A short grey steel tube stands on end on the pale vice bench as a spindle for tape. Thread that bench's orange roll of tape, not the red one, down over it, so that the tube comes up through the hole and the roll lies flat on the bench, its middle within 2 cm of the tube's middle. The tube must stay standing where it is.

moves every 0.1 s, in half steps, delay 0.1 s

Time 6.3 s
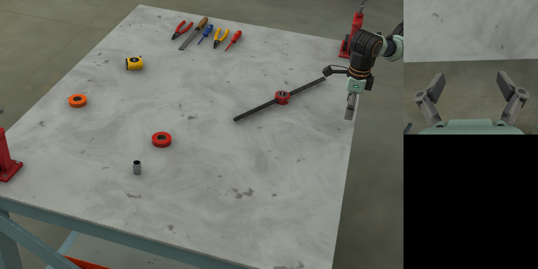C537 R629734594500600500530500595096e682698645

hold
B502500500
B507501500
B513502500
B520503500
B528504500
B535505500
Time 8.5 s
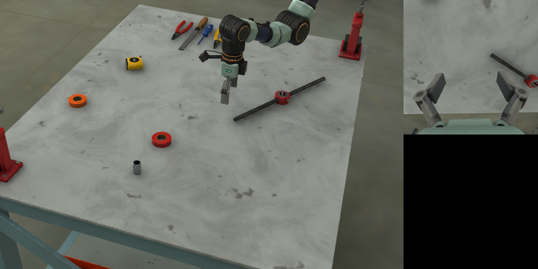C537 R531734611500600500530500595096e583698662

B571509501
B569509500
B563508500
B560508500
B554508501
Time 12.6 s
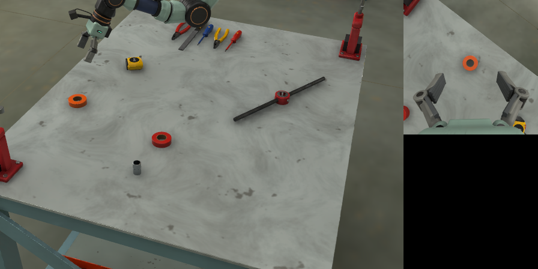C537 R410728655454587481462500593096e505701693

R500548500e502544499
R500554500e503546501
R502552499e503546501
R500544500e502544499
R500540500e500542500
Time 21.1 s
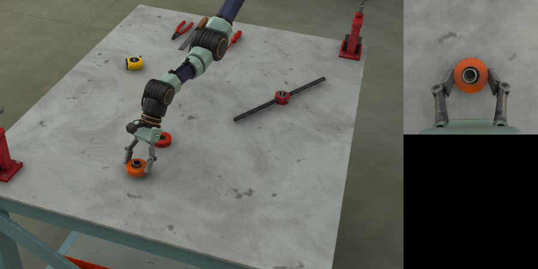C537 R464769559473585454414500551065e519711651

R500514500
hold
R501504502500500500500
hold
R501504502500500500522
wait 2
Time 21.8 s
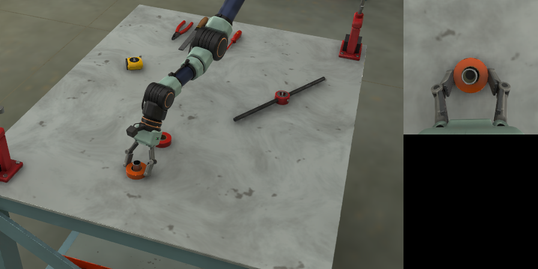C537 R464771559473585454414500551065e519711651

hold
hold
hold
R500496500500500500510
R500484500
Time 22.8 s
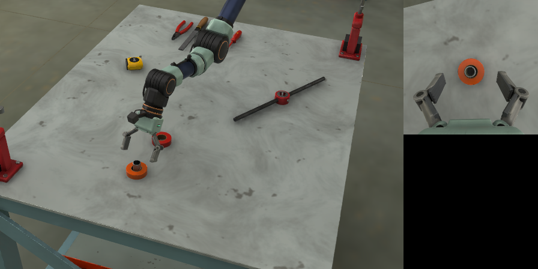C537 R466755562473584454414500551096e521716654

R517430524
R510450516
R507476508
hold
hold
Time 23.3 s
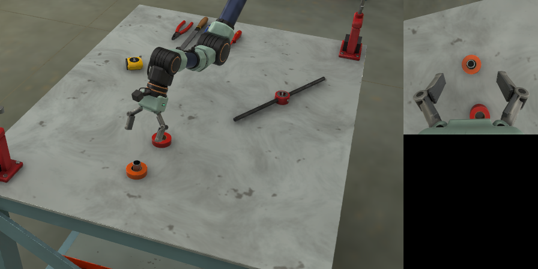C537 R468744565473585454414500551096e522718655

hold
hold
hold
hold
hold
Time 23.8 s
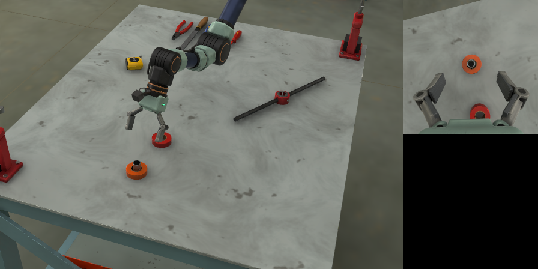C537 R468744565473585454414500551096e522718655

hold
hold
hold
hold
hold
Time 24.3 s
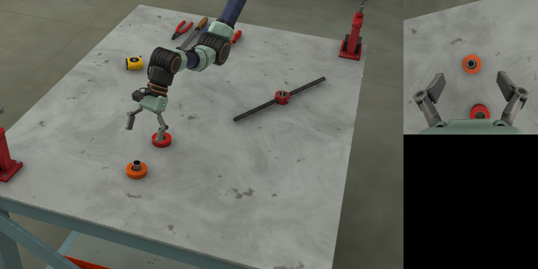C537 R468744565473585454414500551096e522717655

done
